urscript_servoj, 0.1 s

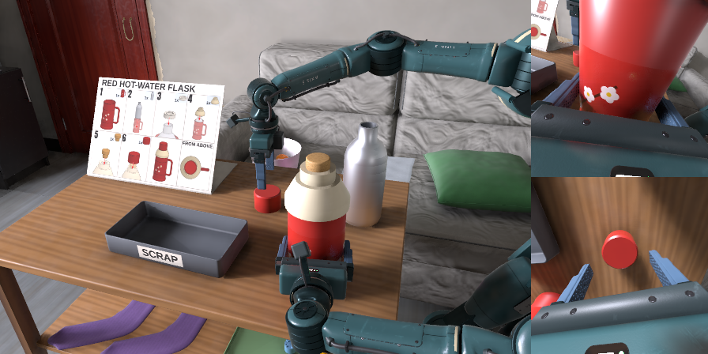R joints 94 32 -114 49 -73 76 -152, 611 -318 95, 0 1 -100, -23 -97 0, 91. L joints 51 14 -55 47 137 -75 79, 524 -31 90, -18 -98 -6, -98 18 -1, 105. Torso joints 341. Base. Camera 620 603 596, -1 -88 -48, -100 3 -4
servoj([1.6431, 0.5500, -1.9837, 0.8580, -1.2669, 1.3321, -2.6475]) # right
rq_move(43) # right
servoj([0.8831, 0.2388, -0.9644, 0.8251, 2.3862, -1.3014, 1.3860]) # left
rq_move(12) # left
set_torso([0.341])
set_base([0.000, 0.000, 0.0000])

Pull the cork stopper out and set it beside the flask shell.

servoj([1.7419, 0.5590, -1.9631, 0.9126, -1.2646, 1.4352, -2.6389]) # right
rq_move(98) # right
servoj([0.8828, 0.2389, -0.9643, 0.8258, 2.3861, -1.3005, 1.3863]) # left
rq_move(34) # left
